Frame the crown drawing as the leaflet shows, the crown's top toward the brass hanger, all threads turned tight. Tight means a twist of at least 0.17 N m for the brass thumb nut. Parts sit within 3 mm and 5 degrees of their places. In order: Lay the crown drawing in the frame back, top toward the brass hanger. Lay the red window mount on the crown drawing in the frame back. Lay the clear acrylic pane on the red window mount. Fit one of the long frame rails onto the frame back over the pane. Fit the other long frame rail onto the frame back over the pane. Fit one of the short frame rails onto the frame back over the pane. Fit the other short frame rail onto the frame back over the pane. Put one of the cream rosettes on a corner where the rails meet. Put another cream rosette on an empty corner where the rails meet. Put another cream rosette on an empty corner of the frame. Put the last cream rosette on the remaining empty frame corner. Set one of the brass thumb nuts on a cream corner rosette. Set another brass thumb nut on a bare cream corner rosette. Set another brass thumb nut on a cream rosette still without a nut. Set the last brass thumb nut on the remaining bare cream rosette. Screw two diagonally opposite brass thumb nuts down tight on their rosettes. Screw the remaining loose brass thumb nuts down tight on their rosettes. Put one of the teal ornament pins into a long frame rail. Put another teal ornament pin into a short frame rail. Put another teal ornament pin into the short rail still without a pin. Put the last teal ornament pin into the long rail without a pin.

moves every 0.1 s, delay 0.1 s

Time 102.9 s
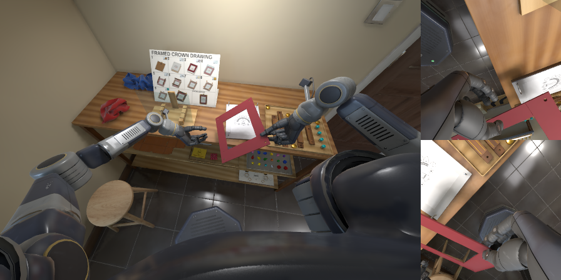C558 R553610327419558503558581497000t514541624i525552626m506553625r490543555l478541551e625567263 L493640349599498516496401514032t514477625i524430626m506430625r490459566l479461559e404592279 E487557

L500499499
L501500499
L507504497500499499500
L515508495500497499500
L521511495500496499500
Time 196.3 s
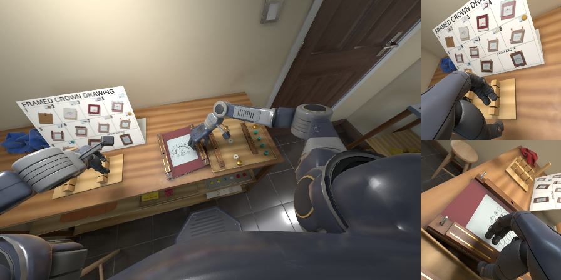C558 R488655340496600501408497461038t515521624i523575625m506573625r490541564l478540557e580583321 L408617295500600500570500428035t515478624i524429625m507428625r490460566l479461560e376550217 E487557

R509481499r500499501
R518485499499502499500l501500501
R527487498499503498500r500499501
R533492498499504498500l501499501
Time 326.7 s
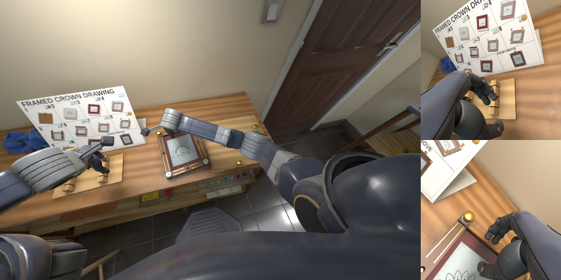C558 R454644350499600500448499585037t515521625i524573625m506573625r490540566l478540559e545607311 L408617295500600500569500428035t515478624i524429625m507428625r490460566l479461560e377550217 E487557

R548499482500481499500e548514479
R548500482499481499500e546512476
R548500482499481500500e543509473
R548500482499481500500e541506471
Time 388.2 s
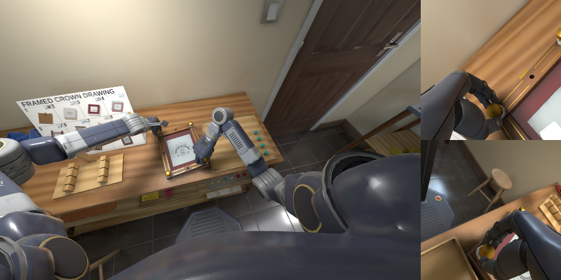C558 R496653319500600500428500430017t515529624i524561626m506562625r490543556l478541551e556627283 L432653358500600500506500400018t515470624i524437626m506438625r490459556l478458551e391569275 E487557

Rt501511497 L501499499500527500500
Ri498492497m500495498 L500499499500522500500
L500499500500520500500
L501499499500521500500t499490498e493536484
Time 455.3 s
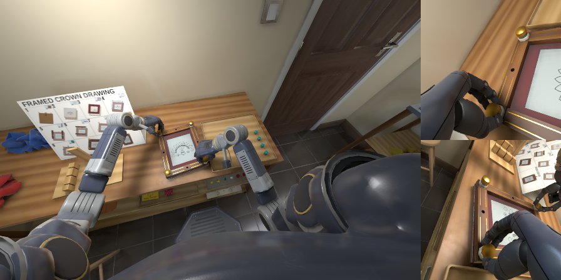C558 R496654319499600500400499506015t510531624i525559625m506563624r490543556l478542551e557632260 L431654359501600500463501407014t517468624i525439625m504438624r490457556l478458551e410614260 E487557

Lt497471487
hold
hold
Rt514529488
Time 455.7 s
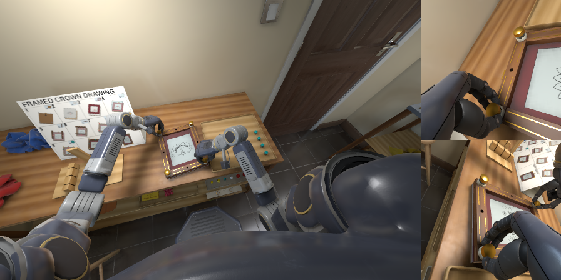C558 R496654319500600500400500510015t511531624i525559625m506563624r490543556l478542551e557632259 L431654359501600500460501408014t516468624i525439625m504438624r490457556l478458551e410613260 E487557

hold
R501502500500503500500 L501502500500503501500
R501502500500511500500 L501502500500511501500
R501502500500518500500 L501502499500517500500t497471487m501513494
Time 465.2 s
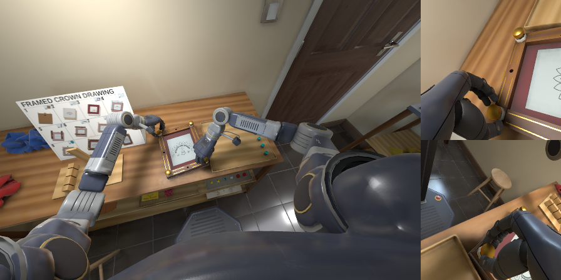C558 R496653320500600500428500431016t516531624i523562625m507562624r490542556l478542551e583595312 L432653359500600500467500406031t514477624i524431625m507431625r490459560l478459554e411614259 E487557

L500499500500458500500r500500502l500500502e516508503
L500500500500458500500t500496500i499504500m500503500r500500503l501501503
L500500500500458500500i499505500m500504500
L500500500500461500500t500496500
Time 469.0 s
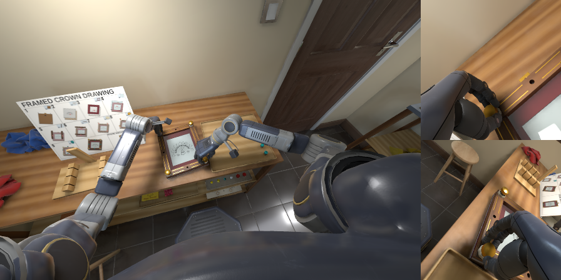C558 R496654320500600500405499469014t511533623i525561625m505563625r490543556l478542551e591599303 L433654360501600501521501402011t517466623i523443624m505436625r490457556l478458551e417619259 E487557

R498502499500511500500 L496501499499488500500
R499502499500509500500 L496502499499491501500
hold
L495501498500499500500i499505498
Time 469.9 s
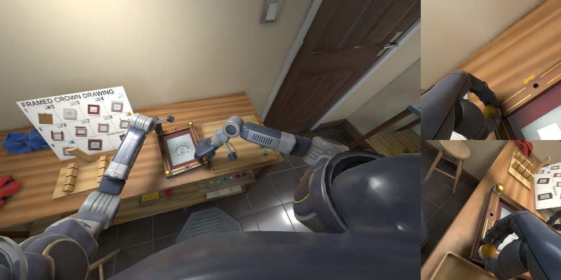C558 R496654320500600499402499479015t510533623i524562625m505563625r490543556l478542551e592600301 L433654359501600500533500406012t515467623i523444623m507435625r490457556l478458551e419619260 E487557

R499498499t500498500i501500499m500502500 L495498499t500502500i500499500m500499500
R499499499501499500500t505505500i499498500m501498500r500497510l501497509 L496498499t499502500i499497500m500498500
R500499499501493500500t508517496i497493498m501492497r500498508l501497507 Lt499502500i500496500m500496500
R500499499500487500500t507520495i497492498m501491497r500499504l501499503 L497498498500498500500t498504500i500493500m500495500r500501502l500501501
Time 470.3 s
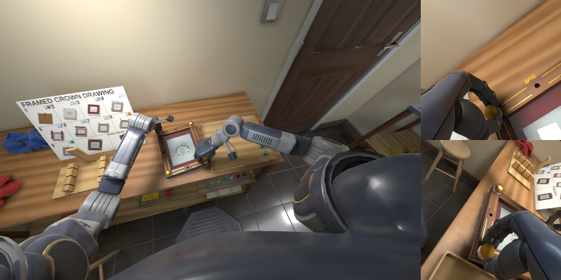C558 R496653320500600500403500477018t511531624i525564625m506563626r490541560l479540555e593600301 L433653359501600500533500406018t517470623i523440624m507433625r490457556l478458551e419619260 E487557

R499499498500490500500t506521493i498489497m500491496r500500497 L497499499500487500500t498505501i500491501m500497500r500503503l501502504
R500499497500496500500t505523492i498487496m499490496r500500497 L499499499500476500500t499499501i500495501m499505500r500502510l501503509
R500499497t504526490i498486495m499490495r500500497l500500498 L501499499500471500500i500496501m499505500
Rt505529489i497485495m499488495r500501497l500500498 L501499499500472501500t500495501m499505500e509494518
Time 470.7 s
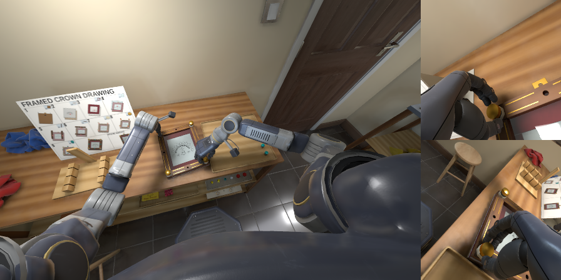C558 R497653320500600500406500466015t512532624i524564626m506562625r490541560l479540555e592599303 L432653359501600500555499416026t515473624i523432625m507432625r490460562l479461557e421619262 E487557

Rt505530487i497484494m500488494 L501498499501483501500t500495500m500505500
Rt505529488r500501498l500501498 L500499499t500500499m500505500
R500501498r500501498l500501498 L500499499500499500500t501494498i500503499m500503498l500500499
R500503498 Lt502482494i499508498m499508496r500500497l500500498
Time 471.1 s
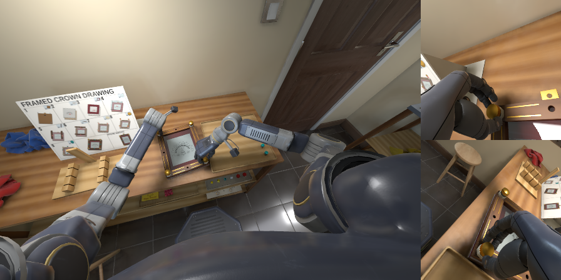C558 R496653320500600500406500466015t512533624i524564626m506561625r490542557l478541553e591599303 L432653359500600501571500429023t515472624i523431625m507436626r490459566l479461560e424617266 E487557

R500503498 Lt503472490i499513497m499512494l501500497
L500499499t503472489i499512497m499514494r500500497
Lm500515493r500500497l501499497
Lm500516493r500500497
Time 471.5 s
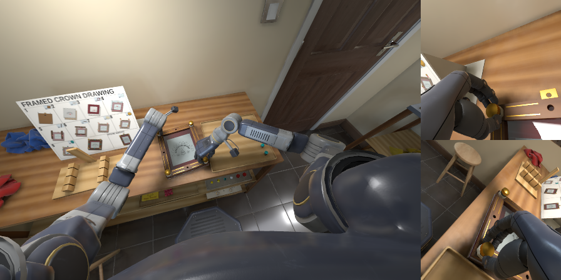C558 R496654320499600500406499466014t512533624i524563625m506561624r490542556l478541552e591599304 L432653359500600500571500430016t516468624i524438624m506435625r490460563l479461557e424617267 E487557

Rm500489496r499501499l500501499 L499501499l500500498
L499503499r500500497l500500498
L499503499t502476491i499506498m498515494l500500498
Lt502473489i498508497m498516493r500499497l500499498
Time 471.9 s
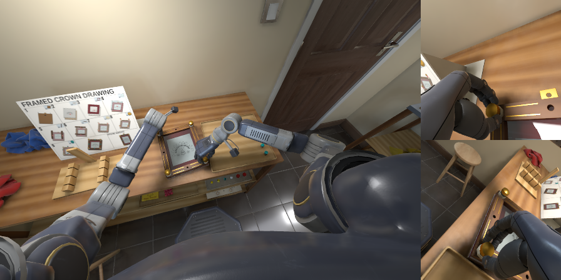C558 R496653321499600500406499466014t512533624i524564625m506561625r490543555l478542551e591599304 L432653359500600501571501429016t516468624i524438624m507435625r490460560l479460554e424617267 E487557

Ll500499498
Lr500499498
R500503497500501499500 L499502499500501500500l500499498
R500503497500509499500e504500496 L499502499500510500500
R500503498500518499500t504530488m499490496 L499503499499519500500r499499499l500499499
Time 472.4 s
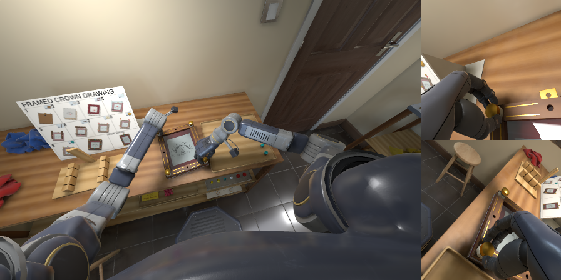C558 R496653321499600500406499467014t512533624i524563625m506561625r490543555l478542551e591599304 L432653359500600501570501429016t515468624i523438624m505436625r490459557l479459552e424617267 E487557

R500503498500523499500 L499502499500522500500
R500503499500522500500 L499502499500521499500
R500502500500514500500t510529488i498487496m500488496 L499502499500514499500t498474489m501514494r500499499
hold
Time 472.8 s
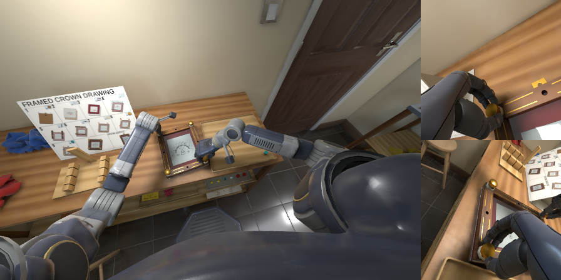C558 R496654320499600500400499495013t506534623i524561625m506562625r490543555l478542551e595601299 L432654360500600500547500412014t519467624i523438624m505437625r490458556l478458551e421619262 E487557

hold
Rt513529488m499487495 Lt494474489
R500503500500502499500 L500502500500501500500
R500503499500507499500 L500502500500506500500
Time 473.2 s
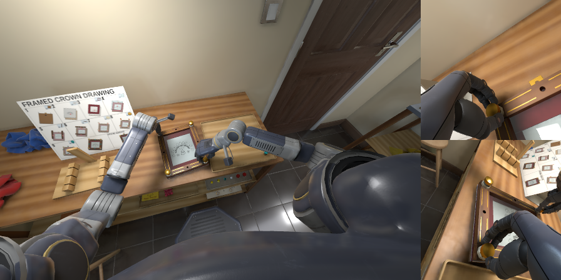C558 R496654320499600500400499500013t506534623i525561625m507562625r490543555l478542551e595602297 L432654360500600501543500410015t520467624i523438624m506437625r490457556l478458551e420619261 E487557

R500503499500511500500t514529488 L500502500500511500500
R500503500500508500500 L500502500500509500500t493474489m500513494
hold
Rt516530488 Lt491474489
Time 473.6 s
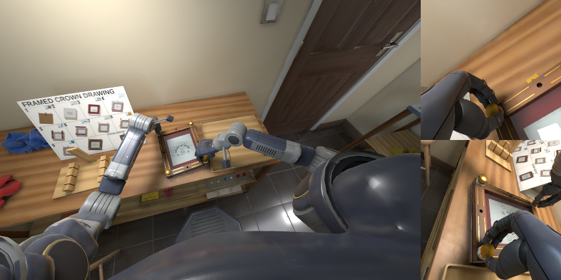C558 R496654321499600500400499510012t506534623i525560625m507562625r490543555l478542551e595604295 L432654360500600500534500406015t520467624i523438624m506437625r490457556l478458551e419619260 E487557

hold
Rt517530487
Lt490474489i500508498
R501503500500500499500 L500502499500502500500
R501503499499494499500t518530487i496488495 L500502499500507500500t489474489
R500503499499489499500 L500502500500511500500e493498498
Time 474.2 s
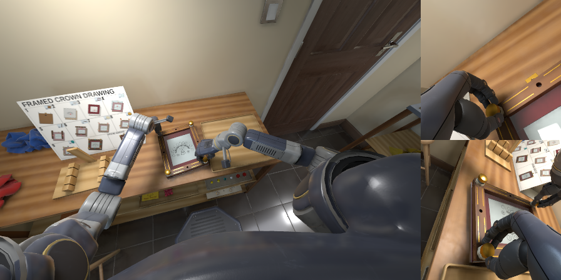C558 R496654321499600500400499509012t506534623i525561625m507562625r490543555l478542551e595604295 L432654360500600500533500406014t520467624i523438624m506437625r490457556l478458551e419619260 E487557

R500503499500492499500 L499502500500508500500
Re500496505
Lt489474489i499506498
Rt517530486i497485494m499488495
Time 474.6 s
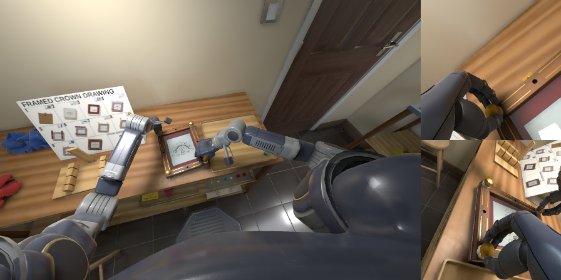C558 R496653321499600500400499498013t509534623i525562625m507562625r490543555l478542551e595601298 L432654360500600500524500403015t518468624i524439624m506437625r490457556l478458551e417619259 E487557

hold
hold
L499502500500511500500
L499502500500519500500
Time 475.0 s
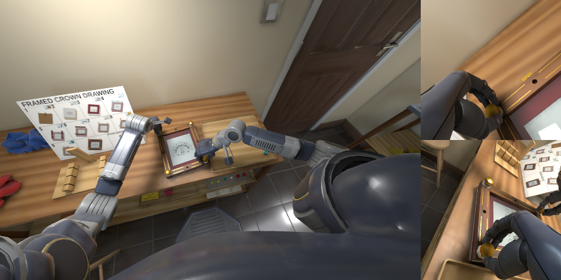C558 R496653321499600500400499498013t509534623i525562625m506562625r490543555l478542551e595601299 L432654360500600500524500403015t517468624i524439624m506437625r490457556l478458551e417619259 E487557

L498502500500514500500
hold
Rt518531486i496485495 L498502500500502500500
hold
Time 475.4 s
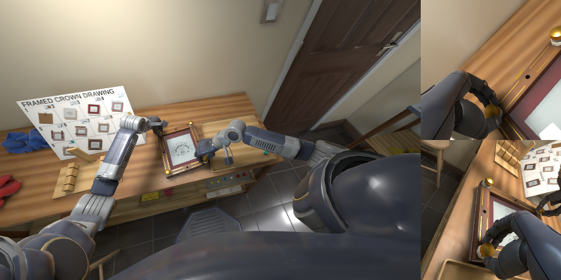C558 R496653321499600500400499498013t509534623i525562625m506562625r490543555l478542551e595601299 L432654359501600500507500400015t515468624i523440623m506436625r490457556l478458551e415618259 E487557

hold
L497500500t495486495i499502499m500507497
L497498500t500499500i500500501m500501500
L497498500t500502500i500499500m500499500
Lt499503500i500498500m500497500
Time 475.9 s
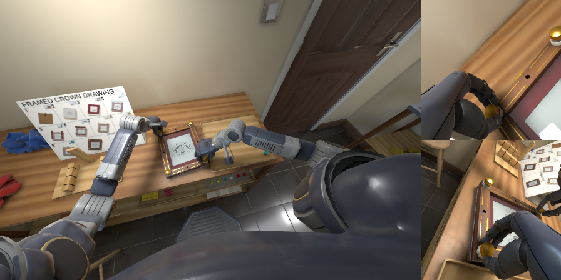C558 R496653321499600500400499498014t510534623i524563625m506562624r490543555l478542551e595601299 L432653359501600500506500400017t516469624i523439624m506436625r490457556l478458551e415618258 E487557

Lt498503500i500496500m500496500
Lt498505499i500494500m500495500r500501502l500501501
Rt518531485m499489496 Lt498505500i500494501m500497500r500502506l501503503
Lt499503500r500501504l500501504
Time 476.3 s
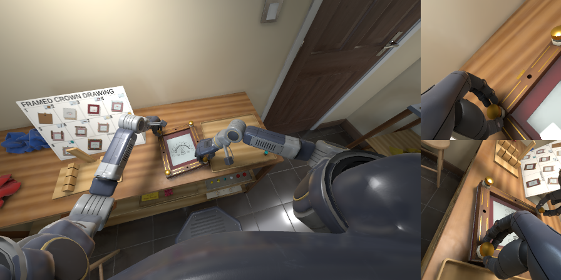C558 R496653320499600500400499498014t510534624i525563625m506561624r490543555l478542551e595601298 L432653359500600500506500400025t515474624i524435624m506432625r490457556l478458551e415618258 E487557

Lt500495500i500501501m500504500r500501508l501502508
Ri496482494m500493498 Lr500501506
Li500504500m500504500
Lt500501500i500504500m500505500
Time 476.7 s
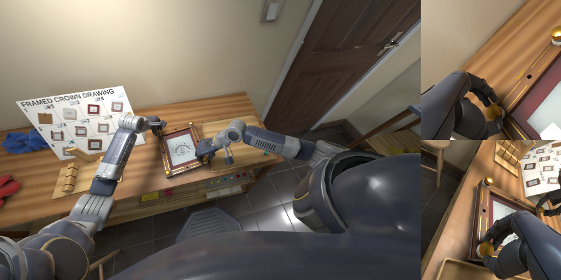C558 R496654321499600500400499498013t512534623i525564626m505559624r490543555l478542551e595601298 L432653359500600500505500400025t515473624i524433625m506433625r490460564l479461558e415618258 E487557

Lt500501500i500504500
Rt514530486i496480493 Li500504500m500505500
Li500504500m501500500
Li500504500m500499500
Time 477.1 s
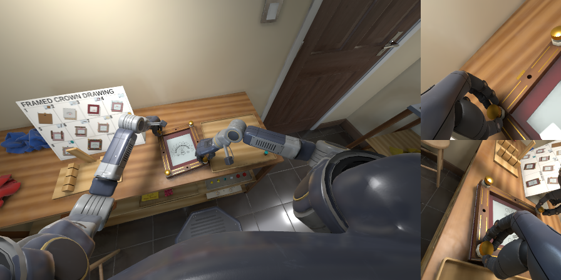C558 R496654321499600500400499498013t512534623i525565626m505559624r490543555l478542551e595601298 L432653359500600500505500400021t515474624i524438625m506437626r490460566l479461560e415618258 E487557

Lt500499500i500501500m500501500
Lt501488497i499504498m500507497r500500499l500499499
Lt502479494i498508497m500511496r500500497l501500497
Lt502482495
Lt502481494i499509497m499511496r500500497l501500497
Lt502480494i499510497r500500497l501500497
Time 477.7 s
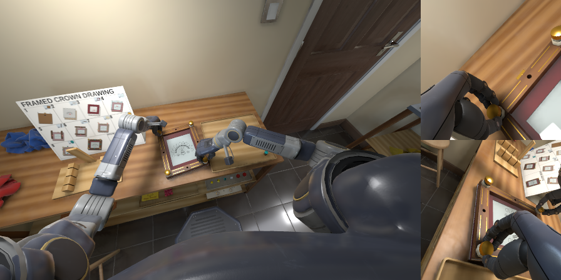C558 R496654321499600500400499498013t512534623i525565626m505559624r490543555l478542551e595601298 L432653359500600500505500400017t515471624i523440625m507438625r490460563l479461557e415618258 E487557

Lt502480493m499511495
Rt513530486i496480492m500494498 Lt502479493r500500497l500500498
Li498510496m500511495r500500497l500500498
Lt502478493l500500498
Lt502478492m500512495r500499498l500499498
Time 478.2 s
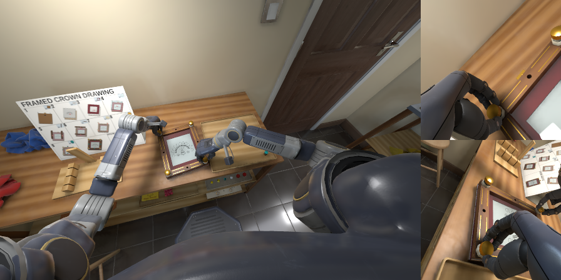C558 R496654321499600500400499498013t512534623i525565626m505559624r490543555l478542551e595601298 L432653359500600500505500400016t515470624i524440625m506438625r490460560l479461554e415618258 E487557

Lt503477492
Rm500495499 L500500499r499499499
L500502499t503476491i498511496m499513494r499499499l500499499
L500503499t503475491
Lt503474490i497512496m499514494r500499499l500499499
Lt503473489i497512495r500499499l500499499
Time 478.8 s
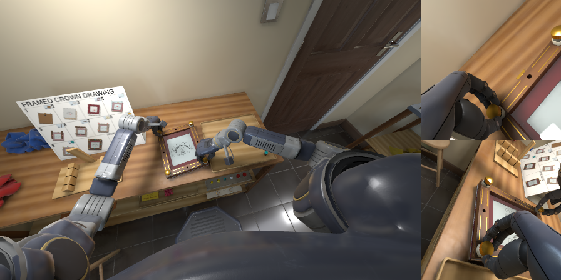C558 R496654321499600500400499498013t512534623i524565626m505559624r490543555l478542551e595601298 L432653359500600500505500400016t515470624i524441625m507438625r490459557l479460552e415618258 E487557

hold
Lr500498499
Rt512530487m500496499 L500503498500505500500
L500502498500514500500
L500502499500521500500
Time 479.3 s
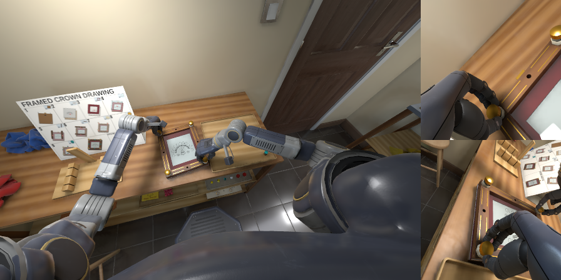C558 R496654321499600500400499498013t512534623i524565626m505559624r490543555l478542551e595601298 L432653359500600501502501400016t515470624i523440625m507439625r490457556l478458551e415618258 E487557

L500502499500524500500
L500502498500519500500e490491504
hold
Lt496473490i498514495m499511495
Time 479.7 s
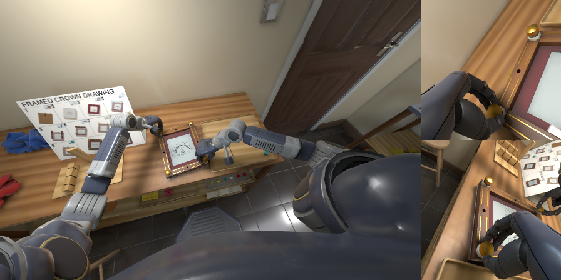C558 R496654321500600500400500498013t511534623i524564626m505559624r490543555l478542551e596601298 L431654360500600501473501404016t520470624i523439625m507440625r490457556l478458551e411615259 E487557

L502502498
hold
L501502498500504500500t494474490
L501502498499510500500
L501502499499511500500
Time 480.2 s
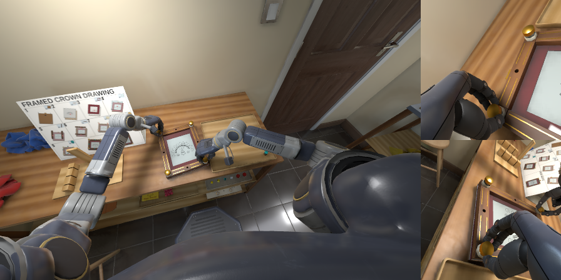C558 R496654321500600500400500499013t511534623i524564626m505559624r490543555l478542551e595601298 L431654359500600501470501405015t520470624i523439625m506440625r490457556l478458551e410614259 E487557

Rt512530486m501497500
Lt493474490i498512496
L499502499
hold
Lt493474490i499511496m500513494
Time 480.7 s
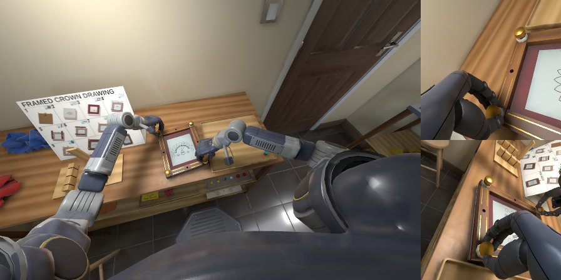C558 R496654321499600501400499499012t511535623i524565626m505560625r490543555l478542551e595601298 L432654359500600500461500408015t519470624i523441625m506439625r490457556l478458551e409613260 E487557

hold
L499502499500504500500
L499502499500509500500t492474489i498509496
L499502499500510500500
hold
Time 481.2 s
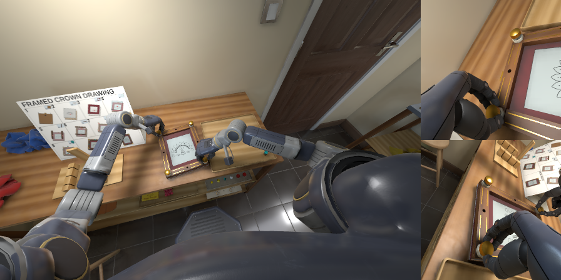C558 R496654321499600501400499499012t511535623i524565626m506560625r490543555l478542551e595601298 L432654359501600500456500410014t518470624i524442624m506439625r490457556l478458551e409612261 E487557

hold
Rt511530487 Lt491474490i498509497
hold
hold
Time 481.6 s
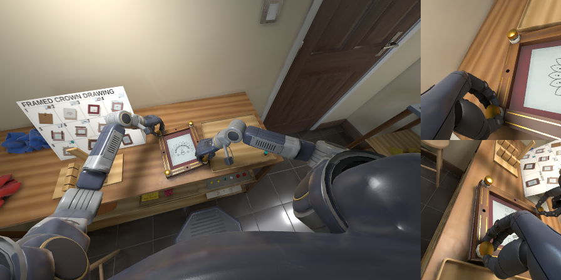C558 R496654321499600501400499499012t511535623i524565626m506560625r490543555l478542551e595601298 L432654359501600500452500412014t518470623i524442624m506439625r490457556l478458551e408612261 E487557

L498501500500511501500
L498501500500519501500
L498502500500514500500
Lt491474489i498508497
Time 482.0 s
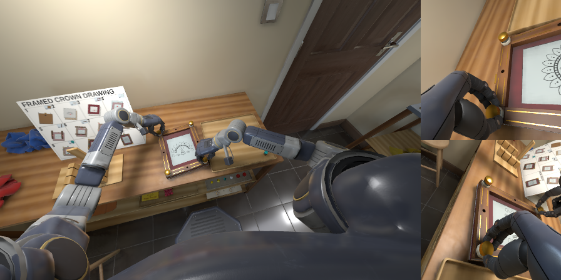C558 R496654321499600501400499499012t511535623i524565626m506560625r490543555l478542551e595601298 L432654359500600500439500421015t517470624i524442624m506439625r490457556l478458551e408610264 E487557

hold
hold
L498501500501511500500
L498501500501519500500
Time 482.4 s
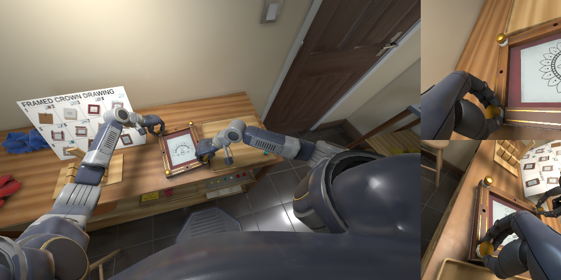C558 R496654321499600501400499499012t511535623i524565626m506560625r490543555l478542551e595601298 L432654359500600500436500423015t517470624i523442624m506439625r490457556l478458551e407609264 E487557

L498502501500514500500
Lt490474489i499508497
hold
hold
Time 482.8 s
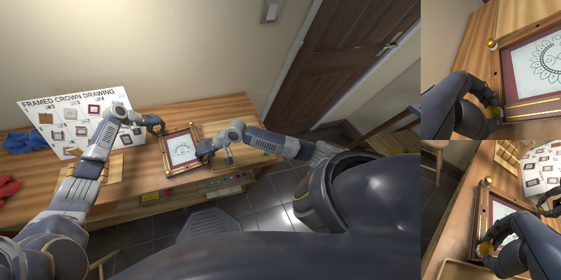C558 R496654321499600501400499499012t511535623i524565626m506560625r490543555l478542551e595601298 L432654359501600500425500434015t517470624i523442624m506439625r490457556l478458551e407607268 E487557

hold
L498501501501510500500
Rt510529487 L498501501501519500500
L499501501501514501500
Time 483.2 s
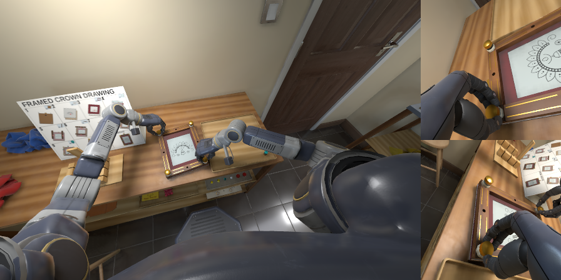C558 R496654321499600501400499499012t511535623i524565626m506560625r490543555l478542551e595601299 L432654359501600500419501441015t516470624i524442624m506438625r490457556l478458551e407606269 E487557

L499501501500506501500
hold
hold
L499501501501510500500
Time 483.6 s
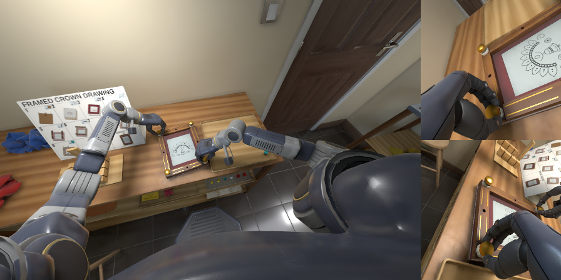C558 R496654321499600500400499499012t511535623i524565626m506560625r490543555l478542551e595601298 L432654359500600500415500448015t516470624i524442624m506438625r490457556l478458551e408603272 E487557

L499501501501518500500
L499501501501514500500
L499501501500506500500
hold
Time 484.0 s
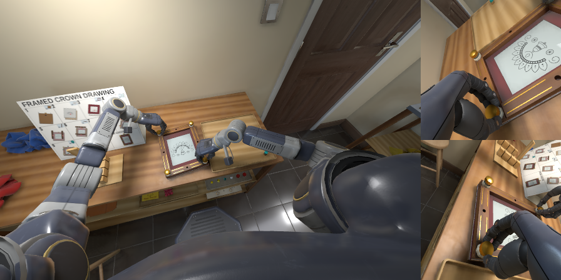C558 R496654321499600500400499499012t511535623i524565626m506560625r490543555l478542551e595601298 L432654359501600500407501463015t515470624i524442624m506438625r490457556l478458551e409600276 E487557

Li499507498m499515493
hold
hold
L499499501t495487496i499503499m500508497
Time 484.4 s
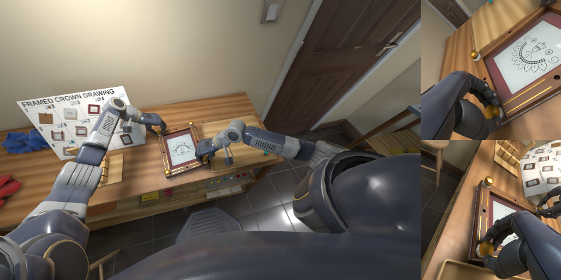C558 R496654321499600500400499499012t511535623i524565626m506560625r490543555l478542551e595601298 L432654359501600500407500463015t515470624i524442625m506438625r490457556l478458551e409600277 E487557

L499498501t500501500i499500500m501500500
L500498501t500502500i500498500m500499500
L500498501t500503500i500497500m500498500
Lt499503500i500496500m500496500
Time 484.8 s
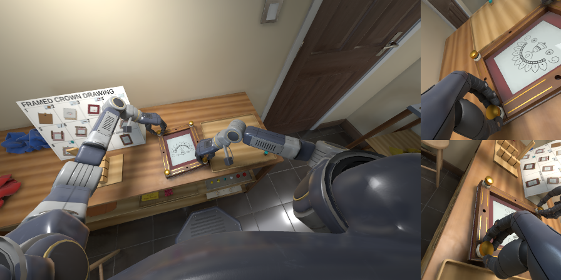C558 R496654320499600500400499499012t511535623i524565626m506560625r490543555l478542551e595601298 L432654359500600500407500464019t516472624i524440625m506437626r490457556l478458551e409600277 E487557

L500499499501497500500t499504500i500492500m500494500r500501502l500501501e496499498
L500500499500479501500t499504500i499492500r500504504l501502505
L499500498500459501500t499502500r500501505l500501504
L500499498500451500500r500501503l501502504
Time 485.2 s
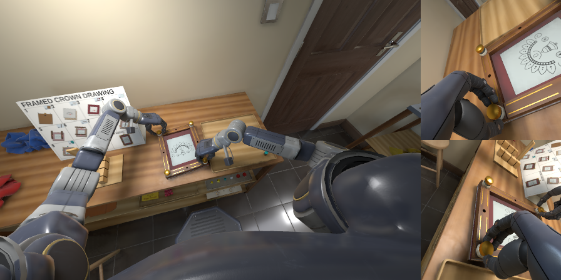C558 R496654320499600500400499499012t511535623i524565626m506560625r490543555l478542551e596601298 L432654359499600499417499445030t515476624i524432625m506431626r490459558l478460553e407602273 E487557

L501498499501450499500r500499505l500501504
L501499500501451499500l501501504
L501499499500452499500l500499503
L501499499500451500500r500500502l501500502
